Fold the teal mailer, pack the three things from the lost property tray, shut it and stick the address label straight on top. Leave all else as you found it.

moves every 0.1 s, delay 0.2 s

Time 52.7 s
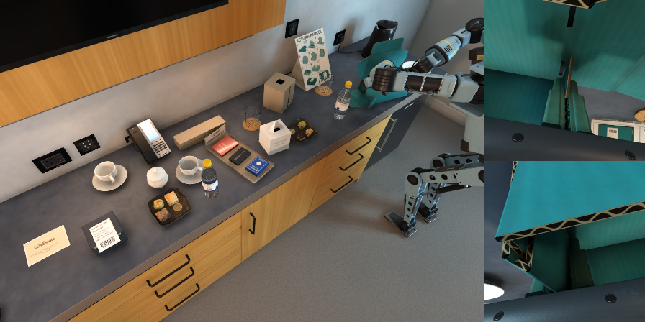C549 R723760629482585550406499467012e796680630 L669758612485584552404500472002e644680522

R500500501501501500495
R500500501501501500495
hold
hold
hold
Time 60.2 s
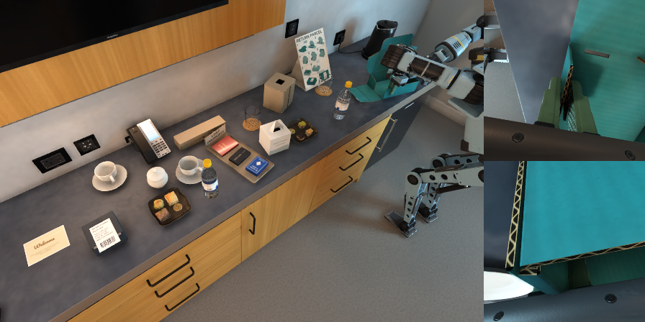C549 R740762640482585549406499466009e813678637 L704758603500600499467501594010e660670550

hold
L499500500
L499498500
L499486501
L500472501
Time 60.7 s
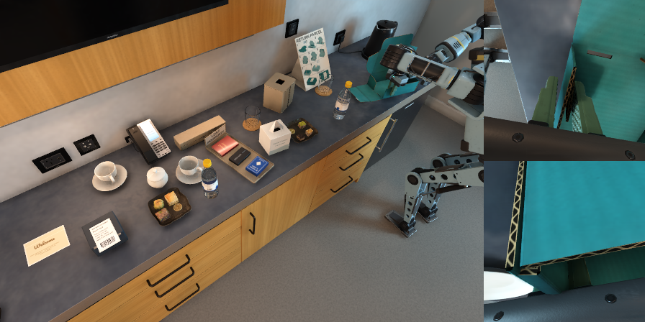C549 R740762640482585549406499467009e813678637 L704758602501600498468502595017e660670549

L500467501
L497469501500497500500e497481494
L484471502501485499500e492482487
L469475502501473498500e485486477
L458486501501467496500e482496473
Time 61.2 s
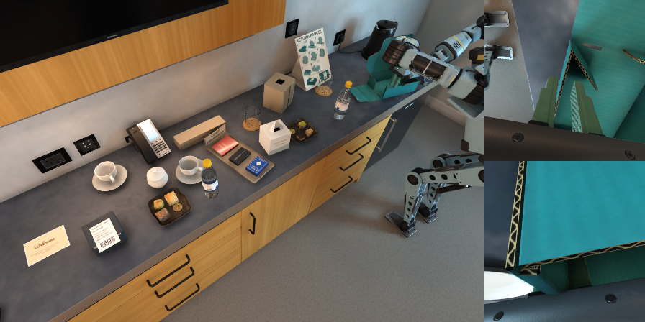C549 R740762640482585549405499467009e813678637 L702742603502600500459501591017e657661545

L452495502502465496483e483500473
R501505502 L450502502502465497500
L450501503502466497500
L450503502501466496500
L450505502502466497500e491506482
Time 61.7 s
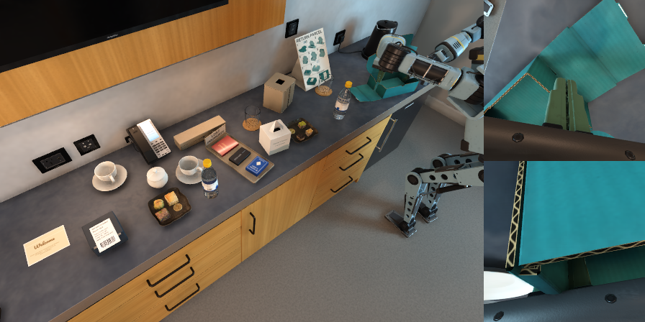C549 R740762640482585549405499467009e813678637 L677738603507600506413503549000e649662531

L453514502502466497500e494506488
L457523503502466497500
L463532504502466497500
L471537504502468497500
L484525503501480498500
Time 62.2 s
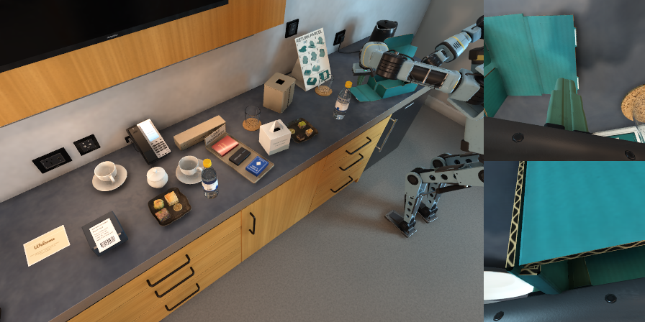C549 R740762640482585549405499467009e813678637 L653748605507599514401509486000e645668525

L495509501
hold
hold
hold
hold
